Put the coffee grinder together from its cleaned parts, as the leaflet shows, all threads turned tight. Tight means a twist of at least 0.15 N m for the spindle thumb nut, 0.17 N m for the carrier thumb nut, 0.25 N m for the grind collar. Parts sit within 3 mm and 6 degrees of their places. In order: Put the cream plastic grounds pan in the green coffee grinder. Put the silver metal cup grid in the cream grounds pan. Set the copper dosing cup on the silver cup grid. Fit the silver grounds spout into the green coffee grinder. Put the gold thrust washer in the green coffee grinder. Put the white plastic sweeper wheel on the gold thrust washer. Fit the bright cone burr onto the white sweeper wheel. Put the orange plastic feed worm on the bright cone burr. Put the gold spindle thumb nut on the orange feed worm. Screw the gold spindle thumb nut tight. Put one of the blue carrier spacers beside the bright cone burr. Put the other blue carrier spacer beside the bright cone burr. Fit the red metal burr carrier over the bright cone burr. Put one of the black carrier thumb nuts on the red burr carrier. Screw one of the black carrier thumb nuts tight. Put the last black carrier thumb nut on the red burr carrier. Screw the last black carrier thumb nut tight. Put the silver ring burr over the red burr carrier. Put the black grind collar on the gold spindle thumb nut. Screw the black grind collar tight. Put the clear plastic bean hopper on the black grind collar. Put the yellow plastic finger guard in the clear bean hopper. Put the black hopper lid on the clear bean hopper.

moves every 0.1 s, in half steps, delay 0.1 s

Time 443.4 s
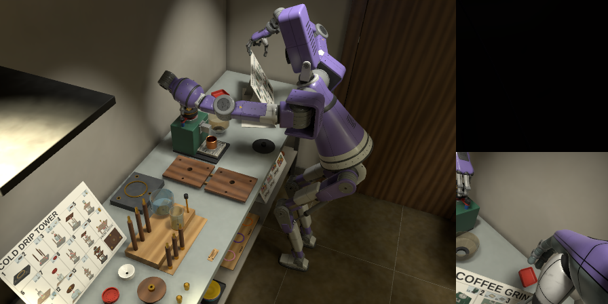C540 R542736736500600500403500525061t515509625i524584625m507585626r490541566e622724766 L457774663500600500434500425077t516499624i524405626m506408625r490458556e501739616

Lt500501500r500501501
L500500500500496500500t500501500i500498500m500497500
L500500500500476500500t500501500i500497500m500497500
L500502500498454500500t500506500i500495499m500493500r500500501e490544423
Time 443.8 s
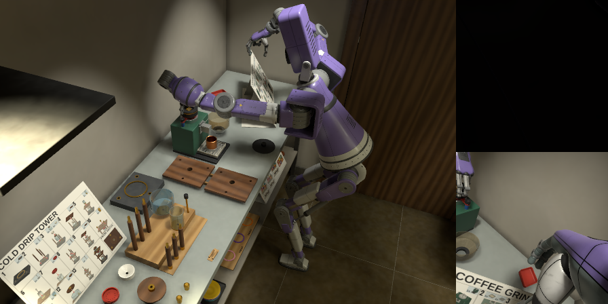C540 R542736736500600500403500525061t515509625i524584625m507585626r490541566e622724766 L457774664500600500443500418083t516501624i524401626m506405625r490459557e501741613

L500502498500444500500t500508500i500494499m500492500r500501504
L502500500502436500500r500501506
L500500500502416500500i500499500r500501506
L500500498500398500500r500500505
